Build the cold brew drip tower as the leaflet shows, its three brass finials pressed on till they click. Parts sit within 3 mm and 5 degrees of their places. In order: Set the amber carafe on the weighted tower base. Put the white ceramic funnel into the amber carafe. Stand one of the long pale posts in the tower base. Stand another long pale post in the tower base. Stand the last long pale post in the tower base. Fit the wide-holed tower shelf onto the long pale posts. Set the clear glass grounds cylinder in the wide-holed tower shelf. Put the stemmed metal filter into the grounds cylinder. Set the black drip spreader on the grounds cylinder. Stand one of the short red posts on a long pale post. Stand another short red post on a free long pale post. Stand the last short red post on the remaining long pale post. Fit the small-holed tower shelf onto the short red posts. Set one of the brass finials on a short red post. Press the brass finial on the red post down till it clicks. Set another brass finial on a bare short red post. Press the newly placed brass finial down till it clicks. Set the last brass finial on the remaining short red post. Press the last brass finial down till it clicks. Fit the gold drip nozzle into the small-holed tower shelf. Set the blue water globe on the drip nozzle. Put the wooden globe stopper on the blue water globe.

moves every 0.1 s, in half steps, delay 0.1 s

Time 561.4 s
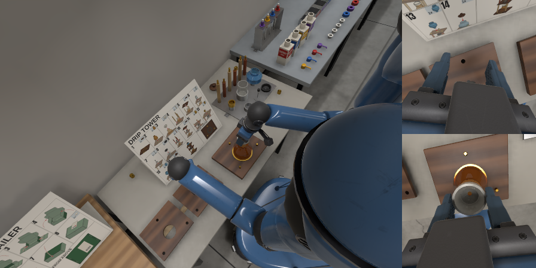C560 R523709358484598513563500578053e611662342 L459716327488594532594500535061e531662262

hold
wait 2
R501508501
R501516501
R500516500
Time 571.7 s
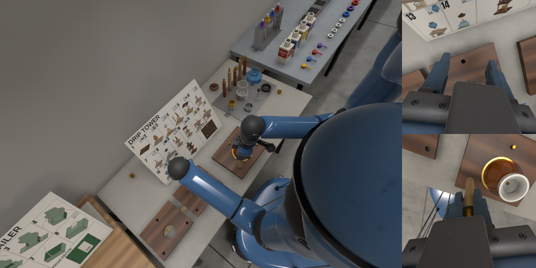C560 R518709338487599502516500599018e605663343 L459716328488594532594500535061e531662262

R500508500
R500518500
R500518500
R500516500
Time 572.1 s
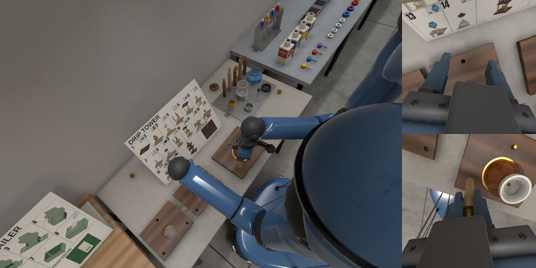C560 R518712338487599502516500599018e605663343 L459716327488594532594500535061e531662262

R500516500
R500516500
hold
hold
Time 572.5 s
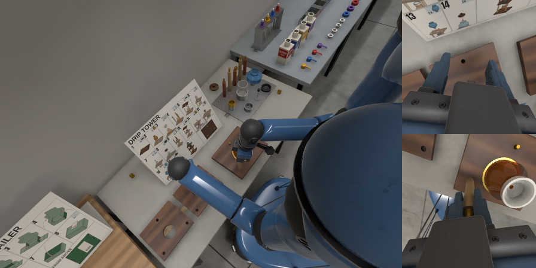C560 R518715338487599502516500599018e605663343 L459716327488594532594500535061e531662262

R500500500500500500513
hold
hold
hold
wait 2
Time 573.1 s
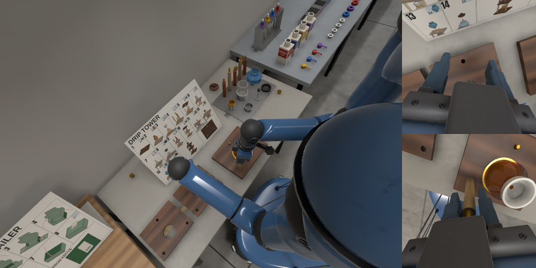C560 R518715338487599502516500599031e605663343 L459716327488594532594500535061e531662262

hold
hold
hold
hold
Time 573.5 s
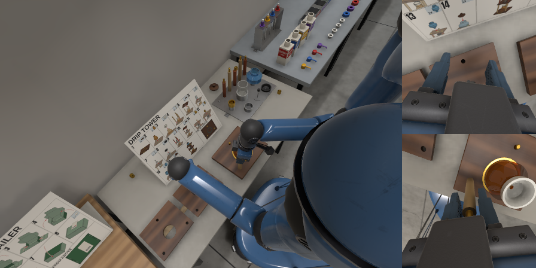C560 R518715338487599502516500599031e605663343 L459716327488594532594500535061e531662262

hold
R500480500500500500503
R500458500
R500444500
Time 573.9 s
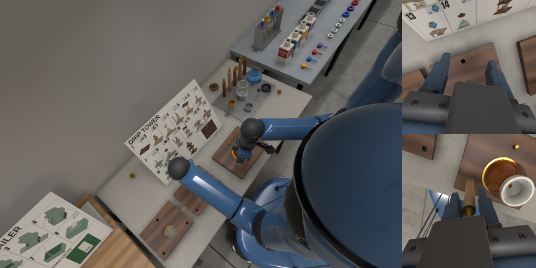C560 R518710338487599502516500599031e605663343 L459716327488594532594500535061e531662262

R500438500
R500440500
R500448503
R499462518500500500500
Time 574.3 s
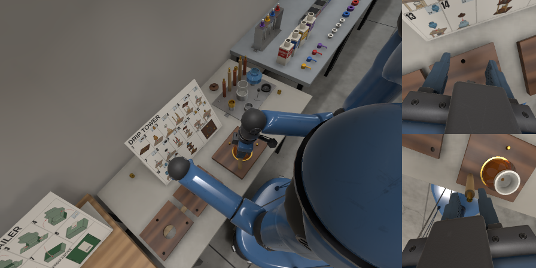C560 R518699338487599502516500599033e603663342 L459716327488594532594500535061e531662262

R499476540
R497484568500504500500
R497486592500506500500
R496488602500506500500
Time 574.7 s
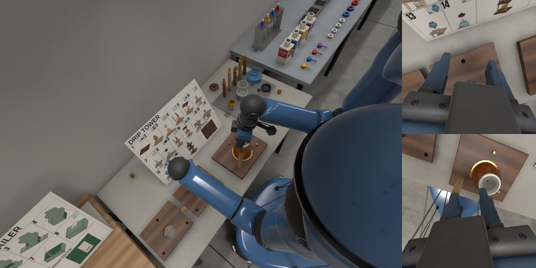C560 R517693352486599502518501598034e600663343 L459716327488594532594500535061e531662262

R498490603503506500500
R496492605503506500500
R496494605501506499500
R496494605500508500500
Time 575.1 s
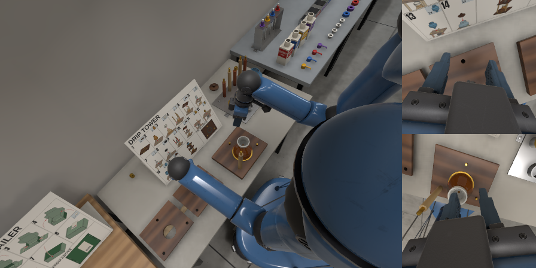C560 R517691375487599502523501597034e594662346 L459716327488594532594500535061e531662262

R496494605501508501500
R496496605503508500500
R496496605501508499500
R496496605501508499500
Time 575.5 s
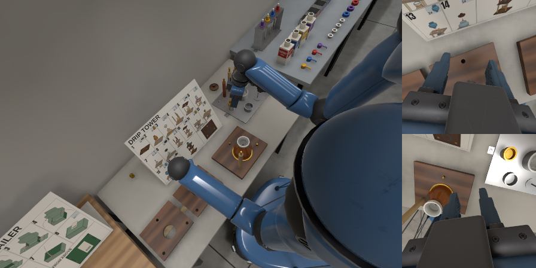C560 R516690396487599503528501596034e588661352 L459716327488594532594500535061e531662262

R496498605503508500500
R498500603501508501500
R498500603501508501500
R496502605501508499500
